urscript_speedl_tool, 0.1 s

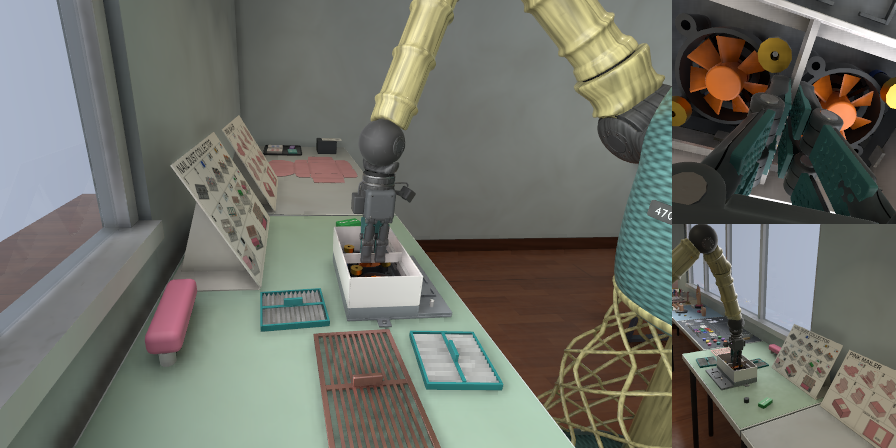R 90 345 718, 0 100 1, 12 1 -99, 3. Base. Camera 426, 1 36 93, 100 -4 0

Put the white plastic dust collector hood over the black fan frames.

speedl(in_tool([0.001, 0.002, 0.004, 0.03, 0.01, 0.00]), a=5)
rq_move(206)
set_base([0.000, 0.000, 0.00])
